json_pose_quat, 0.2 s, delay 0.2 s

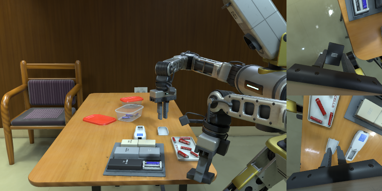R 383 -236 88, 0 -1 -100, 90 43 0, 17. L 358 207 64, 20 -4 -98, -61 -79 -9, 45. Base. Camera 593 825 438, -11 -97 -23, -99 12 0
{"right": {"position": [0.383, -0.236, 0.088], "rotation": [0.004, 0.534, 0.846, -0.004], "gripper": 0.017}, "left": {"position": [0.358, 0.207, 0.064], "rotation": [0.014, -0.941, 0.323, -0.102], "gripper": 0.045}, "base": [0.000, 0.000, 0.000]}

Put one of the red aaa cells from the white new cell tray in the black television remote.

{"right": {"position": [0.346, -0.121, 0.077], "rotation": [0.001, 0.377, 0.926, -0.001]}, "left": {"rotation": [0.013, -0.941, 0.323, -0.102], "gripper": 0.035}}
